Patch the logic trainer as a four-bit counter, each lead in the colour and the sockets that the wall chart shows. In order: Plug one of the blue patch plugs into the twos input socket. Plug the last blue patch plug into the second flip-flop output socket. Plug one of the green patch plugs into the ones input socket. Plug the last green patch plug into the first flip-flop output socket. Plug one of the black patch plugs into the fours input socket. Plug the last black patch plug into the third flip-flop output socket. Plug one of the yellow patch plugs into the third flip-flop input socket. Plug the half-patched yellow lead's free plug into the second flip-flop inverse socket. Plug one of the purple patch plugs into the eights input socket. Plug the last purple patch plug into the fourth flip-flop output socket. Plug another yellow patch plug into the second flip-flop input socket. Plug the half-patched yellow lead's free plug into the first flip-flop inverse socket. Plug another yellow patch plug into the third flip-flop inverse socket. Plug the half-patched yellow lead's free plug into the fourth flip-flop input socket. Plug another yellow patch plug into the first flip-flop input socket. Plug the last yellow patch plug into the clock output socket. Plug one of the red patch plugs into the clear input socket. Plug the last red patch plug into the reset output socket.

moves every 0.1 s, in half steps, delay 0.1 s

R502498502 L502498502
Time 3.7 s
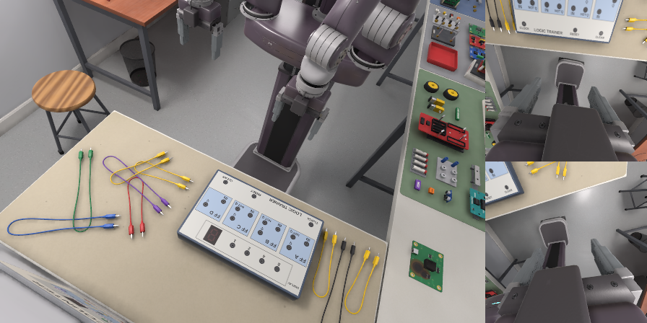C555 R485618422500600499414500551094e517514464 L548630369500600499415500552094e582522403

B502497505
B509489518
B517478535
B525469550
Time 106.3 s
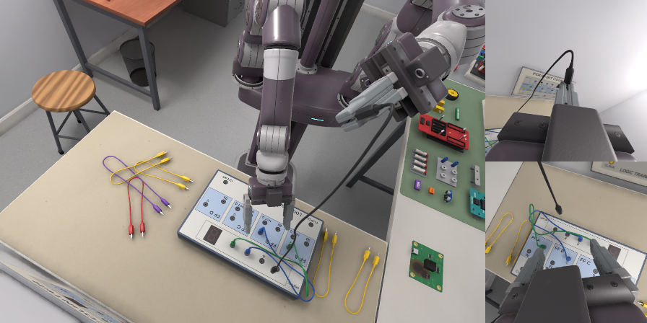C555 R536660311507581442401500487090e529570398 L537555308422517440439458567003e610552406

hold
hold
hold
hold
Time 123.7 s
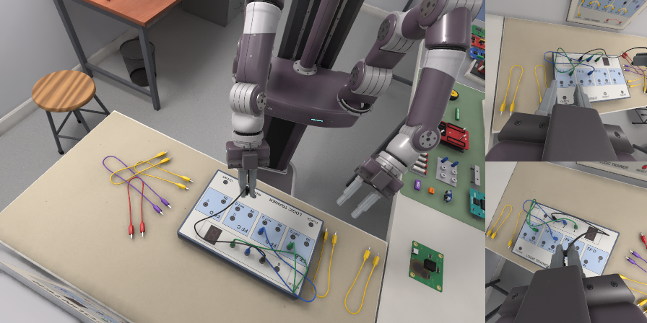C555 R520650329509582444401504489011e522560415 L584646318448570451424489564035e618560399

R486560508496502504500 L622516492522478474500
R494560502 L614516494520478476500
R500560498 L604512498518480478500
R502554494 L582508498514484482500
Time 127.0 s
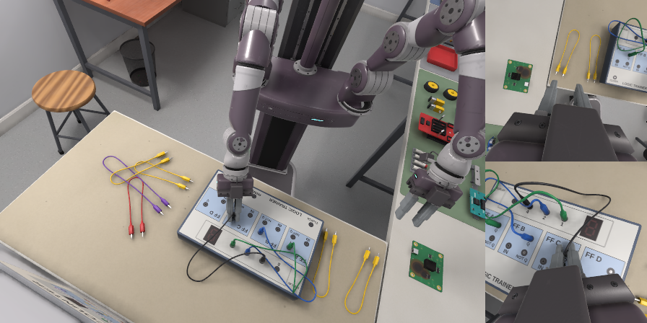C555 R517683325505579439400500491011e521590409 L624651316482590461409500541035e625559394

R500500502
R500498502
hold
hold
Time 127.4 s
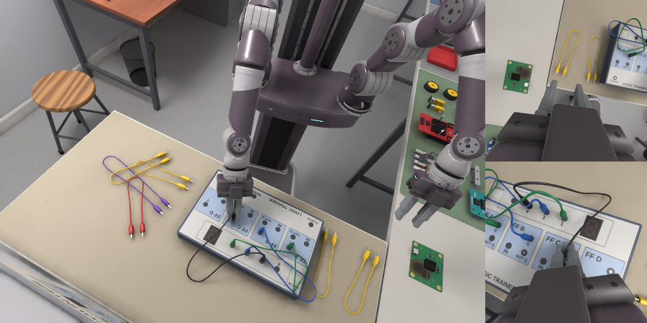C555 R517683325505580441400500491011e521589408 L624651316483590461409500541035e625559394

hold
R500498502502500500513
hold
hold
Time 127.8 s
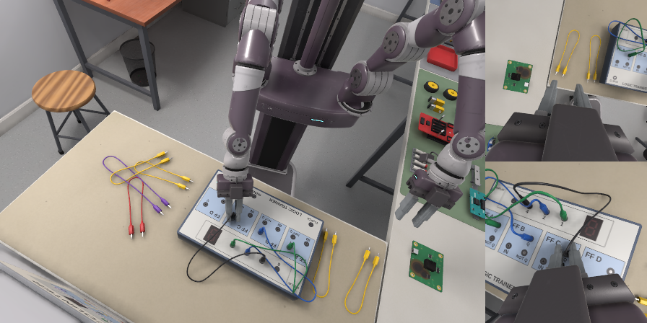C555 R517683325505580441400500491015e521589408 L624651316483590461409500541035e625559394

hold
R500498504
R500490510
R498480516
R498474520
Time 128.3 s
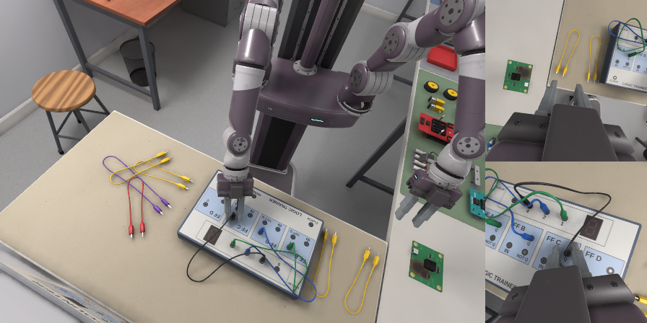C555 R517683325505581441400500491024e521587408 L624651316483590461409500541035e625559394

R498478520
R498486512
hold
hold
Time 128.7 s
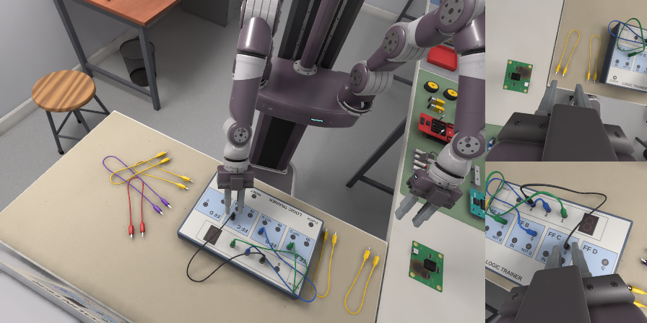C555 R516678329505581441400500491024e521583411 L624651316483590461409500541035e625559394

hold
R500498502498500500503
hold
hold
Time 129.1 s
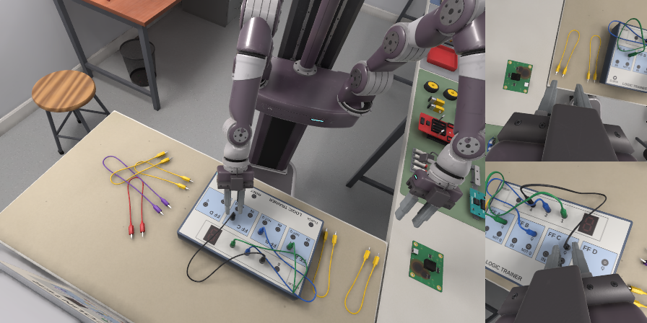C555 R516678328505581441400500491027e521584412 L624651316483590461409500541035e625559394

hold
R500498504
R500486512
R498472522
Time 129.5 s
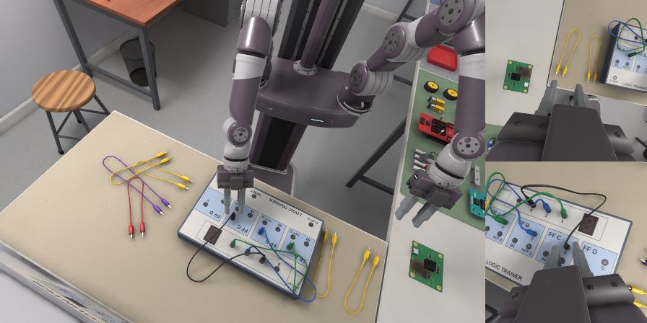C555 R516678329505580441400500491027e521584412 L624651316483590461409500541035e625559394

R496458530
R498452534
R498446534
R496438534
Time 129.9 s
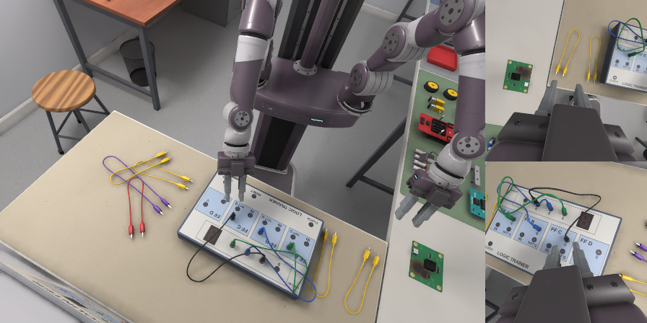C555 R516669335505580440400500491027e521577418 L624651316483590461409500541035e625559394

R494424536502500500500e502426530 Le500502500
R492414538504502498500e502416532 Le500504500
R482426544508508494500
R466452550514514488500
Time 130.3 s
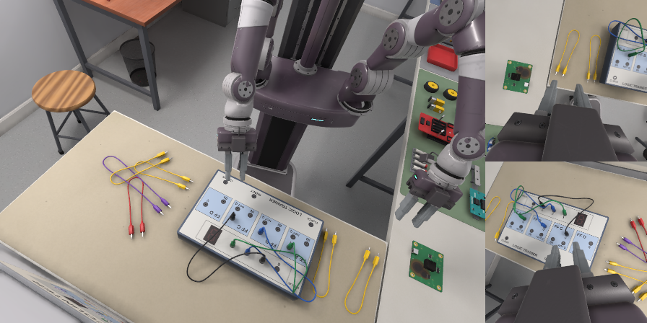C555 R514653343505581442400501492027e522562426 L624651316482590461409500541035e625559394

R446488556524526480500
R428518558532536476500
R416538560536542476500
R412548564540546476500
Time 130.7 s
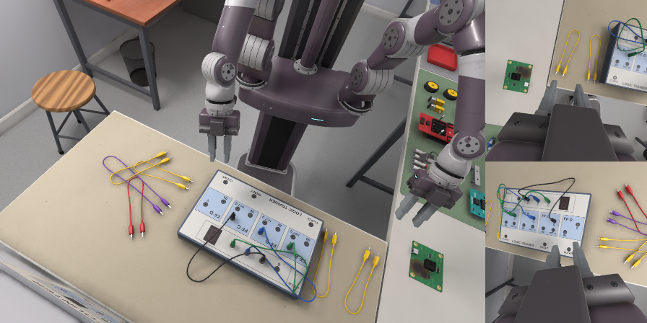C555 R502652355507590456402515515027e519555429 L624651316482590461409500541035e625559394

R410550566542548478500
R410550564542548482500
R410550566544550488500
R412548564544550492500
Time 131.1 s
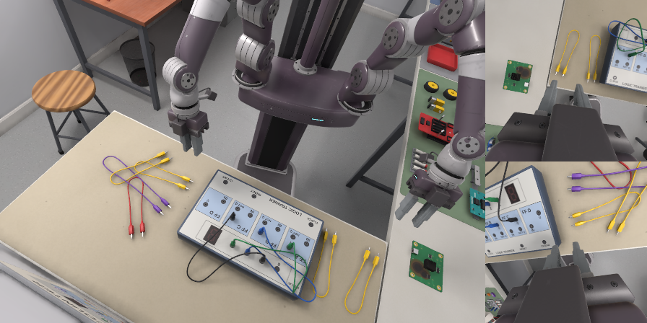C555 R482663368512598482417520553027e507559420 L624651316482590461409500541035e625559394

R414550562542548494500
R422554558538544498500
R446562540526530500500
R474566520514516502500
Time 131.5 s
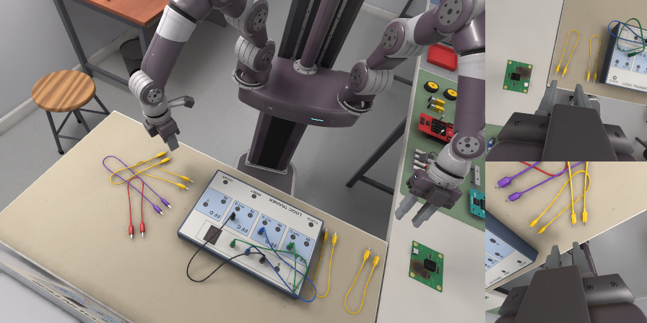C555 R465674380514599506440504580027e493568413 L623651316483590461409500541035e625559394

R492556510
R500542504502502502500
R500520502
hold
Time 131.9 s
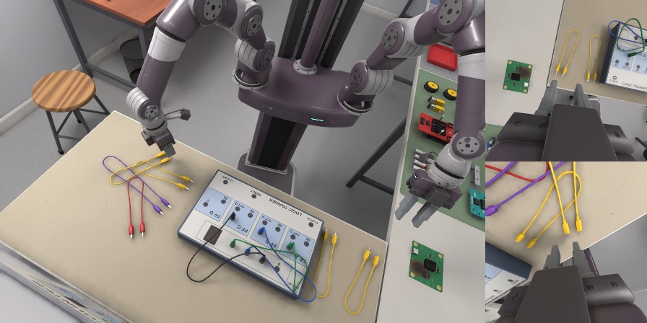C555 R463684382514598510444500583027e486575408 L623651316483590461409500541035e625559394

hold
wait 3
R502498500
hold
hold
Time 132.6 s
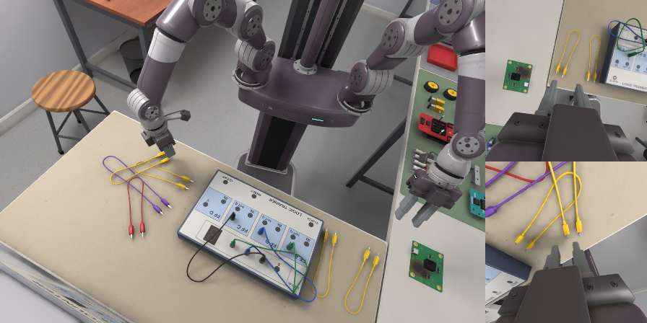C555 R463685381514599510444500583027e486576408 L624651316483590461409500541035e625559394

hold
R504514506500500500492
R508530512500498500500
R508538514
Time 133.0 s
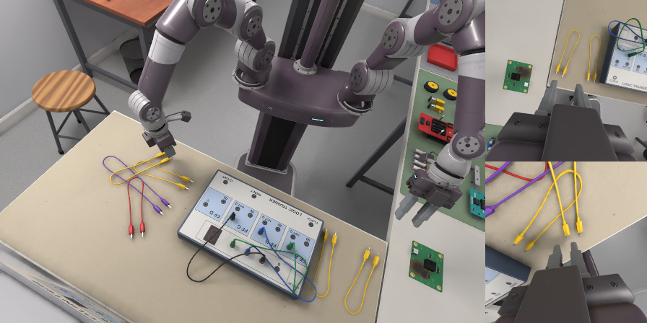C555 R464687382514599510444500583019e486576407 L624651316483590461409500541035e625559394

R508538512500498500500
R506534510
R506528508
R504524504
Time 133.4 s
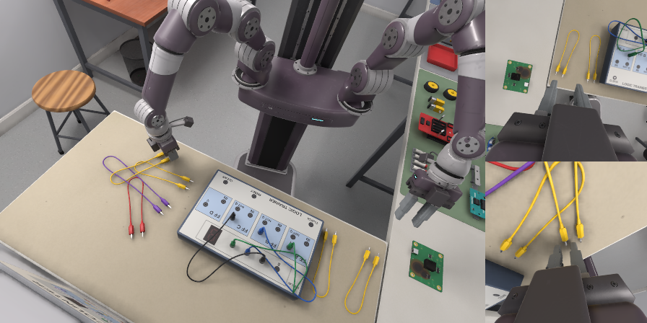C555 R465696384514598510443500582019e483581405 L623651316483590461409500541035e625559394

R504522504
hold
R502504502
hold
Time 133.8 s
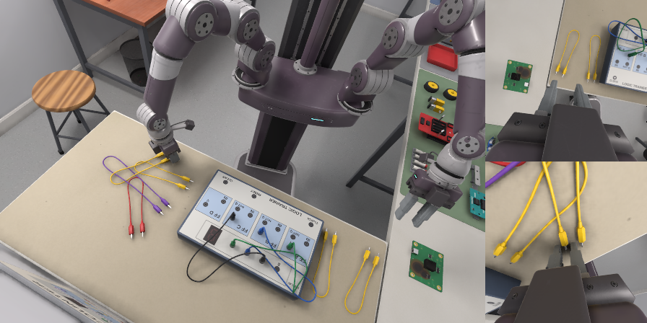C555 R465699384514599510443500582019e482583404 L624651316483590461409500541035e625559394

hold
R502504502500500498481 L480500506500504500540
L458502512500508502540
L434504520498510502535
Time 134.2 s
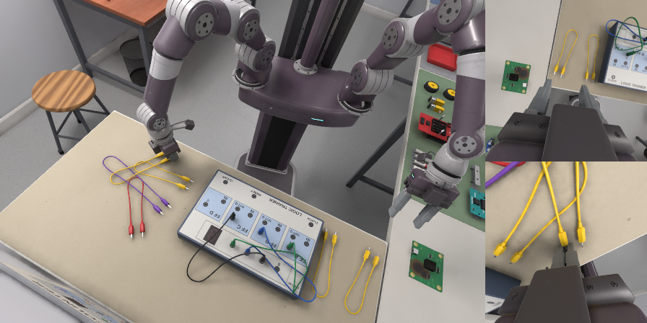C555 R465699385514599510443500582003e482583404 L621651316482590461410500543070e624559394

R502500502 L412504526498514504500
R502486502 L394504530496520504500
R502466500 L384506532496522506500
R502442500498498502500 L382506534496522508500
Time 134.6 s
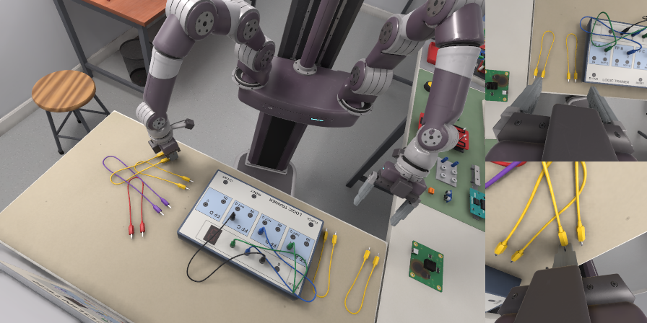C555 R465697384514598510443500582002e482583405 L600653322475589462415499553090e619558397

R500426500494496504500 L382506536494522508500
R496414494484490508500 L380506536492522506500
R490406488474482514500 L380506534494520506500
R486398482462472524500 L380506534494520508500
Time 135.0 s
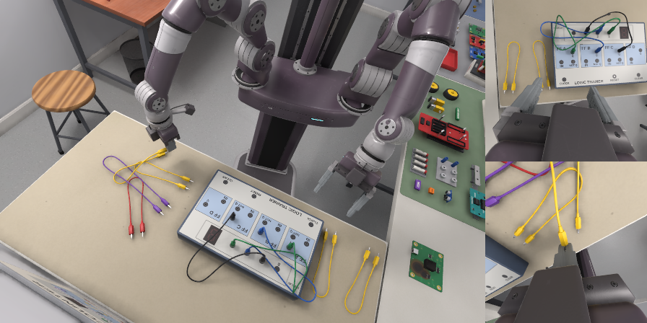C555 R464681383509600502438504578002e489572411 L574655329466586463425499566090e611559400

R482390478454468532500 L382506532492522508500
R480382476452468538500 L392504530492520506500
R480382476452470540500 L406502528494516506500
R478380472452478538500 L428502522496512506500
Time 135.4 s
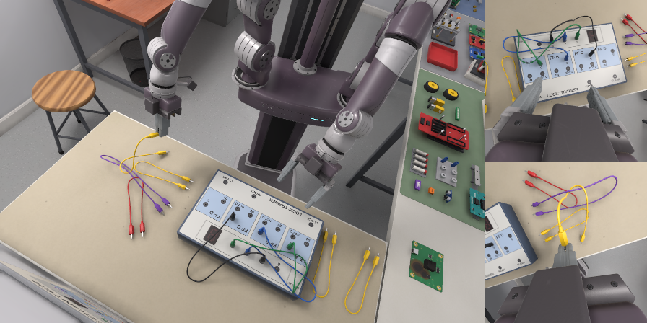C555 R460657378488594468420510559002e504558428 L550657336458583464435500576090e603561399

R476380472452490534500e564482558 L452500514496510504500
R474378468450500524500e550484544 L476498506
R472376466448508516500e538486530
R474376466446512510500 L500498500500500502500
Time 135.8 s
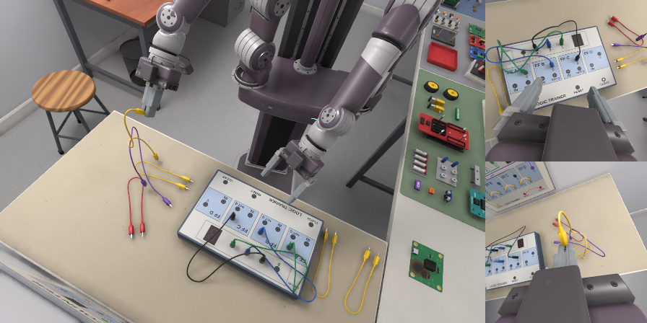C555 R455631372472572436415512551002e518553441 L541657338454582464439500579090e598564399

R478382468448512506500
R488398468456506502500
R498416470464498500500 L502498502
R506438474474494498500
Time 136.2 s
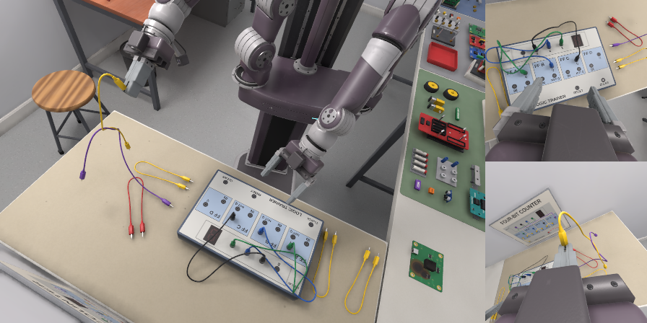C555 R451608365465546418417526550002e524552445 L541657338454581464439500579090e598564399

R512454476482490496500
R522468476490486496500
R532476476496482496500
R546484478498480496500
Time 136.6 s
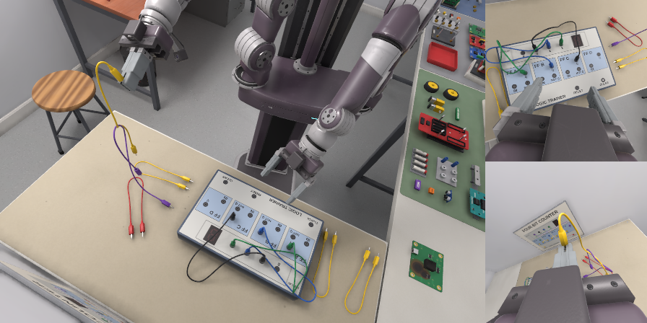C555 R453599360472537412415533541002e524552445 L541657338454581464439500579090e598564399

R558490478500478498500
R568494480502478498500
R572494480500476496500
R578492480500476496500
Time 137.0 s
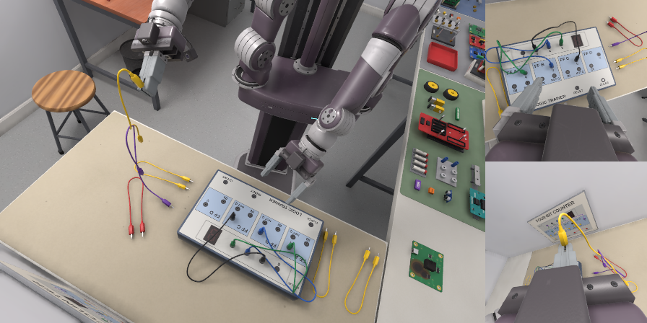C555 R467597355488538408410536526002e525552446 L541657338454581464439500579090e598564399

R582492480498476496500
R588492482496476496500
R592494482496476498500
R594492480496476498500
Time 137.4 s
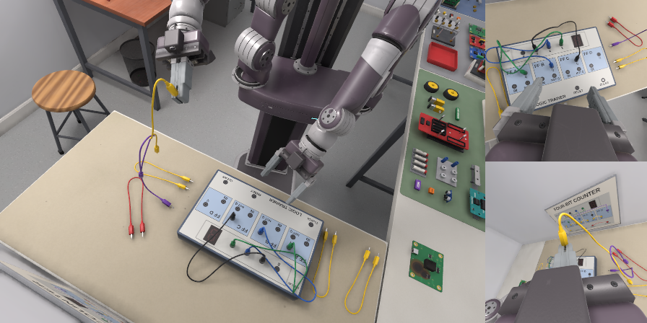C555 R484596350505536407408538510002e528552448 L541657338454581464439500579090e598564399

R594492482494476496500
R594492482492476496500
R592492482492478498500
R592492482490478498500
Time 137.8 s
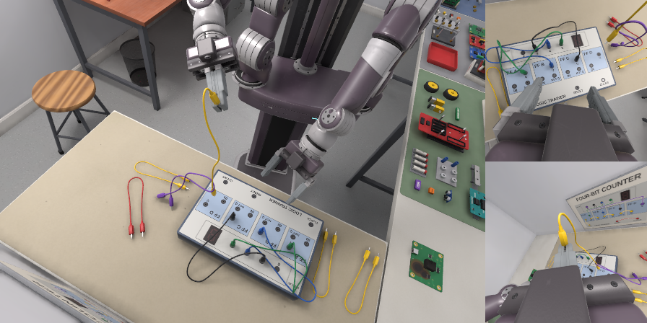C555 R502595347520533408408540495002e530552451 L541657338454581464439500579090e598564399

R588492482490480496500
R580494484492484496500
R568496488494488498500
R556498490
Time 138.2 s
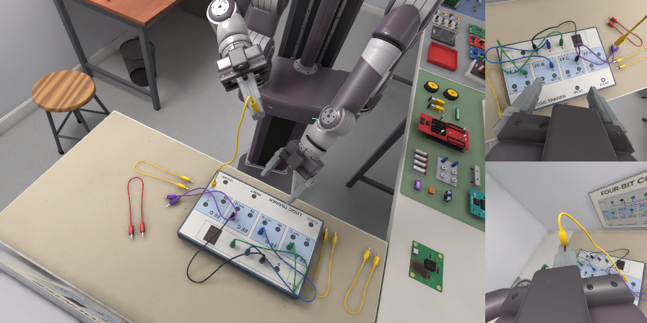C555 R522593342534526409411541479002e529552452 L541657338454581464439500579090e598564399

R548500492
R542500492
R538498492
R532498494
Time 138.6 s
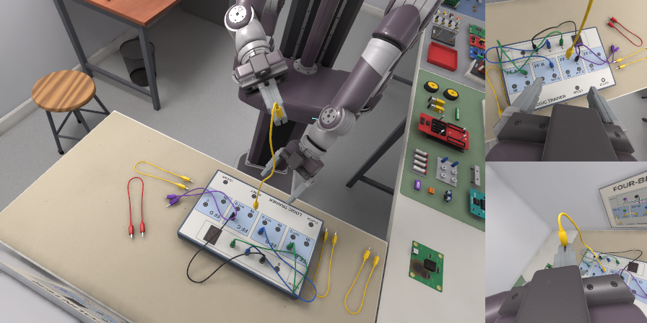C555 R531593340535525410412541477002e529551453 L541657338454581464439500579090e598564399

R522498498
R512498500
hold
hold
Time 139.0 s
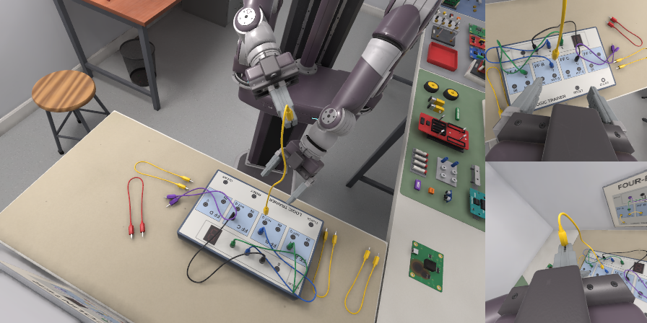C555 R536593339535525410412541477002e528551453 L541657338454581464439500579090e598564399

hold
hold
hold
hold
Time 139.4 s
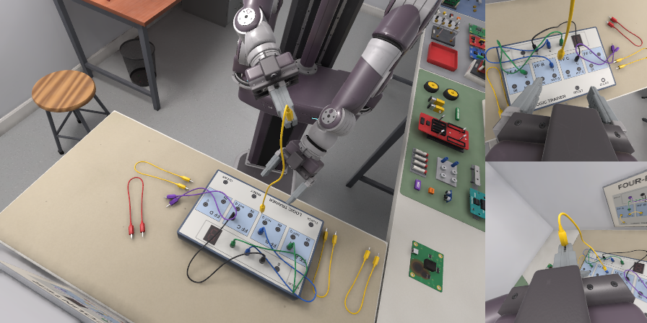C555 R536593339535525410412541477002e528551453 L541657338454581464439500579090e598564399

hold
hold
hold
hold
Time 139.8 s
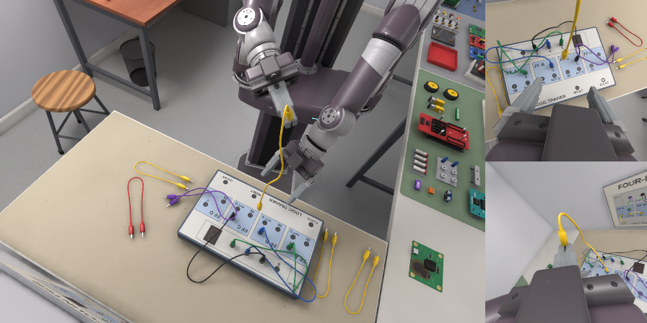C555 R536593339535525410412541477002e528551453 L541657338454581464439500579090e598564399

hold
hold
hold
hold
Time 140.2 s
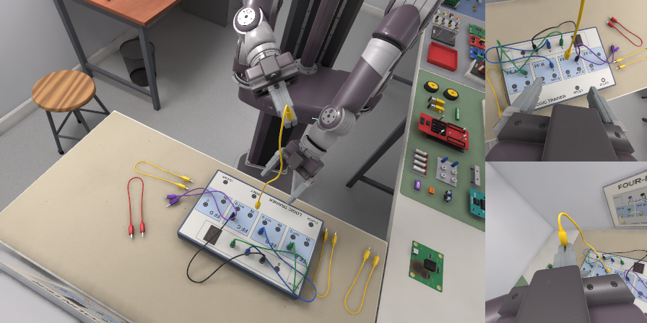C555 R536593339535525410412541477002e528551453 L541657338454581464439500579090e598564399

hold
hold
hold
hold
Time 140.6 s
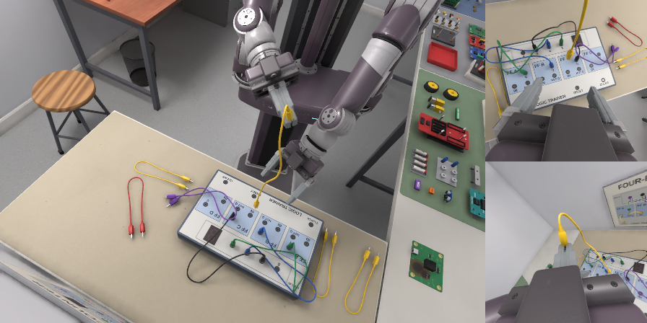C555 R536593339535525410412541477002e528551453 L541657338454581464439500579090e598564399

hold
hold
hold
hold
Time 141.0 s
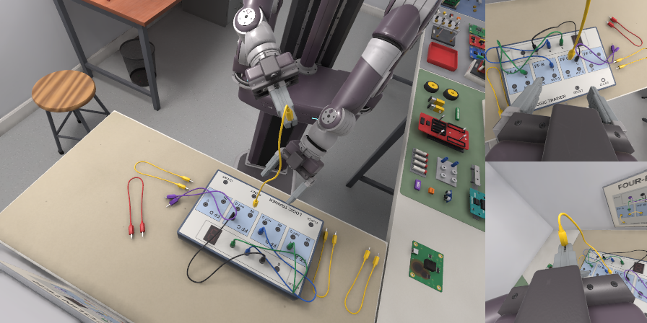C555 R536593339535525410412541477002e528551453 L541657338454581464439500579090e598564399

hold
hold
hold
hold
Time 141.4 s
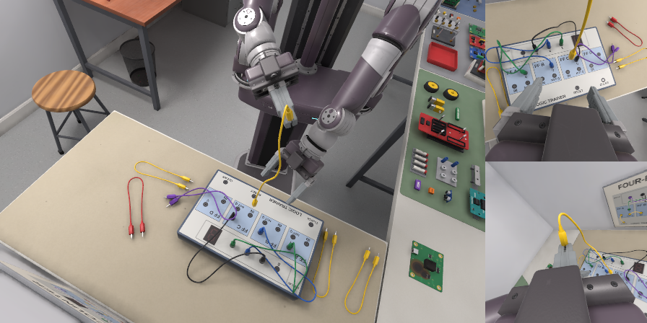C555 R536593339535525410412541477002e528551453 L541657338454581464439500579090e598564399

hold
hold
hold
hold
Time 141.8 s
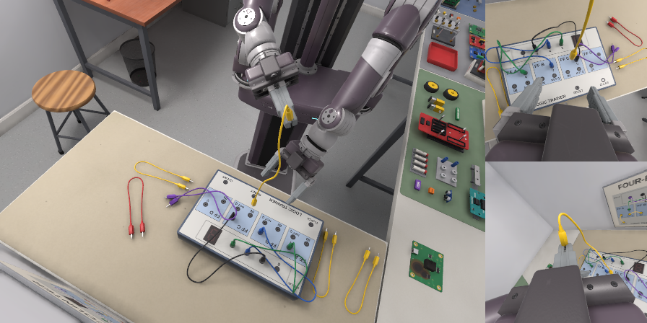C555 R536593339535525410412541477002e528551453 L541657338454581464439500579090e598564399

L488500494498500502460
L474500484496500504460
L464500474496500506460
L458500470494500506484
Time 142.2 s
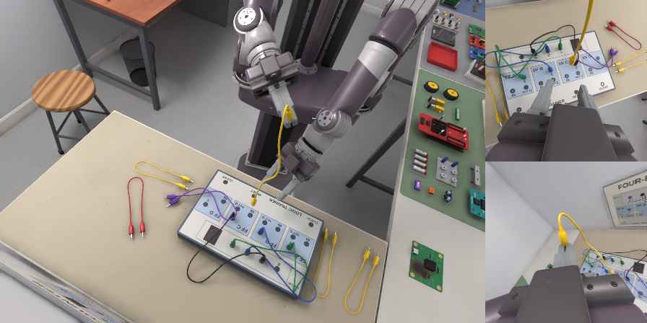C555 R536593339535525410412541477002e528551453 L537657336452580463439500579040e597565398

L460500472496500506500
L466496476498500504500
L470494480498500502500
L476496484
